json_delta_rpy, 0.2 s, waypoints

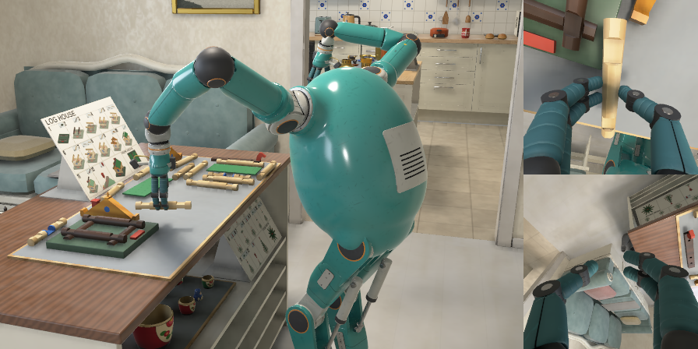R 405 -399 285, 27 -12 -95, 1 99 -12, 32, tips 0 -25 145, 12 24 147, -12 24 147. L 277 500 84, 1 -1 -100, 65 -76 1, 17, tips 0 17 146, 12 -17 147, -12 -17 147. Base. Camera -993 1504 669, 63 -71 -30, -75 -66 -1

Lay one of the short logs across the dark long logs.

{"right": {"position": {"x": -0.1, "y": 0.0, "z": 0.1}, "thumb": {"thumb_x": 0.0, "thumb_y": 0.1, "thumb_z": 0.0}, "index": {"index_x": 0.0, "index_y": -0.1, "index_z": 0.1}, "middle": {"middle_x": 0.0, "middle_y": -0.1, "middle_z": 0.1}}, "left": {"position": {"x": 14.8, "y": 22.7, "z": 8.4}, "rotation": {"roll": 0.0, "pitch": 0.0, "yaw": 9.0}, "grip": 0.02, "thumb": {"thumb_x": 0.0, "thumb_y": -11.2, "thumb_z": -4.3}, "index": {"index_x": 0.0, "index_y": 9.9, "index_z": -3.1}, "middle": {"middle_x": 0.0, "middle_y": 7.7, "middle_z": -2.6}}}
